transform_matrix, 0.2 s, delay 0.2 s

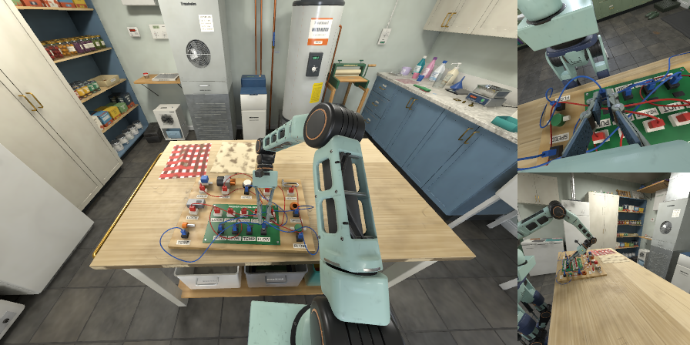R 370 143 95, -75 -2 -66, -3 100 0, 13. Base. Camera 3 140 672, 73 5 -68, 6 -100 0
matrix: -0.664 -0.025 -0.747 0.370 -0.018 1.000 -0.018 0.143 0.748 0.002 -0.664 0.095; gripper: 0.013
base: 0.000 0.000 0.000

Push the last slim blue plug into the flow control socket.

matrix: -0.664 -0.025 -0.747 0.370 -0.017 1.000 -0.019 0.142 0.747 0.000 -0.665 0.081; gripper: 0.000
